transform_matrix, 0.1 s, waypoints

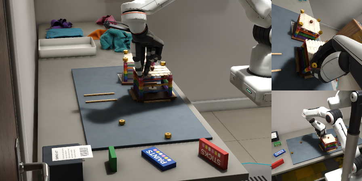R 621 36 141, 1 0 -100, -57 -82 0, 11, tips 20 50 176, 34 84 178, 9 79 177, -14 61 79, -31 60 72. Base. Camera 981 1706 711, -18 -92 -36, -98 20 0
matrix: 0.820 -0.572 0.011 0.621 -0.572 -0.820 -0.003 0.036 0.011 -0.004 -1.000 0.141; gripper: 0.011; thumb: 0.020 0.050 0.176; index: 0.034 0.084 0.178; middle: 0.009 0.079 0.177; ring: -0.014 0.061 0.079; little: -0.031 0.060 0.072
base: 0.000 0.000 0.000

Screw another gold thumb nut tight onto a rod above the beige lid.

matrix: 0.038 -0.999 0.004 0.622 -0.999 -0.038 0.003 0.035 -0.003 -0.004 -1.000 0.139; gripper: 0.000; thumb: 0.024 0.066 0.171; index: 0.031 0.072 0.174; middle: 0.009 0.075 0.176; little: -0.031 0.059 0.072
